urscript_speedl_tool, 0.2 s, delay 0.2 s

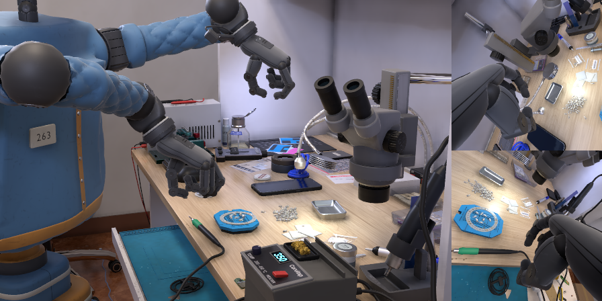R -63 389 1126, 0 100 0, 99 0 -16, 13, tips 17 26 107, 26 67 109, 6 44 75, -13 40 67. L 97 225 1319, 6 98 17, -94 0 33, 7, tips 17 -30 107, 25 -63 108, 6 -44 74, -13 -40 67. Camera 483, 0 25 97, 100 1 0

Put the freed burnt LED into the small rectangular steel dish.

halt
